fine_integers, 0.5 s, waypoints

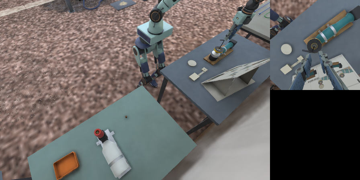R 517 327 1073, -1 -1 -100, 36 93 -1, 26. Base. Camera 780 -755 1690, -43 29 -86, 59 81 -2
51673,32743,107317,-5780,-30832,107,2600,0,0,0

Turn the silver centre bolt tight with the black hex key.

51507,33733,107330,12688,-28622,-15,2536,-39,59,5
